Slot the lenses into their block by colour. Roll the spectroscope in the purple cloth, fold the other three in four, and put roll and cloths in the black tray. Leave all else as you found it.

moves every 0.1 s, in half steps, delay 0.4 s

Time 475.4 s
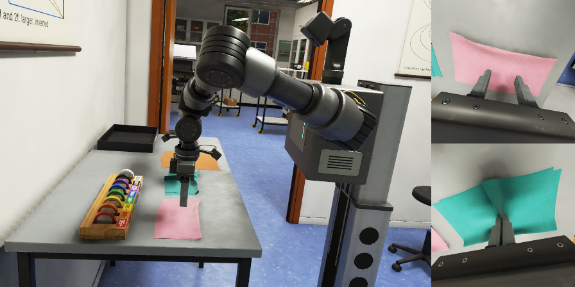C515 R481611552500600499497501600002e498507601 L486603480500600500505500400048e504500431

R500480500
R500482500
hold
hold
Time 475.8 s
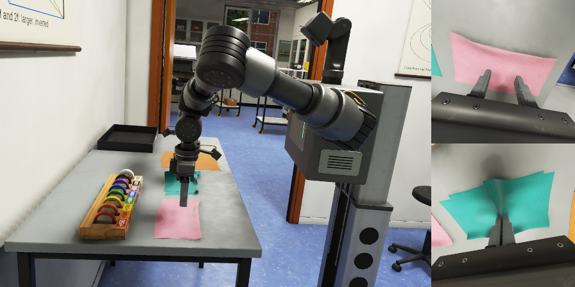C515 R481606552500600499497501600002e500504602 L486603480500600500505500400048e504500431

R500500500
hold
hold
R500508500
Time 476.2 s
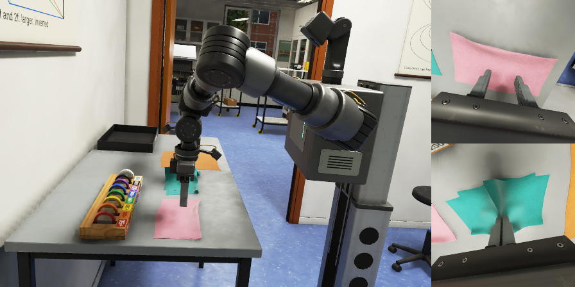C515 R481603552500600499497501600002e500502602 L486603480500600500505500400048e504500431

R500516500
R500520500
R500520500
R500520500
R500520500502500501500
